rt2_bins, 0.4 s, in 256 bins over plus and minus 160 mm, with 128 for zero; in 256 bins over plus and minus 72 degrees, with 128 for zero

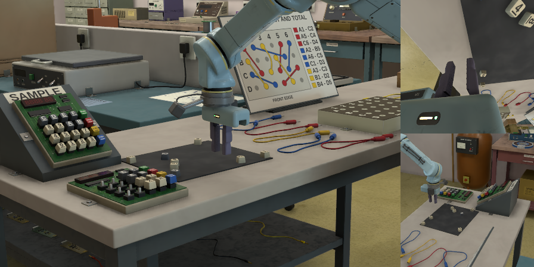R 395 -414 921, 1 0 -100, -8 -100 0, 24. Camera 1334 548 1259, -66 -71 -23, -73 68 -2

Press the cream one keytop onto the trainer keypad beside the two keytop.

0 45 115 117 128 128 125 171
